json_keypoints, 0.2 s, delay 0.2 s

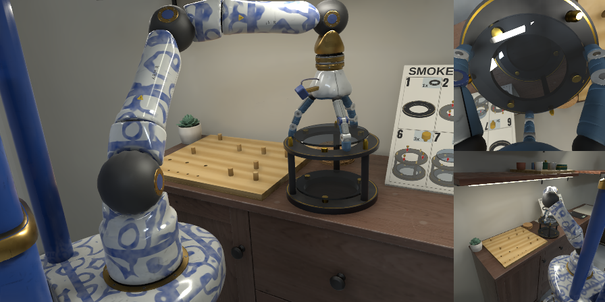R 516 -53 148, 0 0 -100, 48 88 1, 142, tips 0 -88 143, 76 43 143, -74 43 144. Base. Camera -160 -634 431, 53 78 -33, 81 -58 -9
{"arm": {"points": [516.0, -53.4, 268.1, 477.7, -124.1, 147.6, 555.1, 18.3, 148.5], "thumb": [0.0, -88.1, 142.7], "index": [75.8, 43.1, 143.3], "middle": [-73.9, 43.0, 143.7]}, "base": [0.0, 0.0, 0.000]}

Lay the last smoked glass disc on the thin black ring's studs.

{"arm": {"points": [516.0, -53.0, 262.9, 477.7, -123.7, 142.5, 555.0, 18.7, 143.3], "thumb": [0.0, -89.8, 141.3], "index": [77.4, 44.4, 142.1], "middle": [-75.5, 43.9, 142.6]}, "base": [0.0, 0.1, 0.000]}
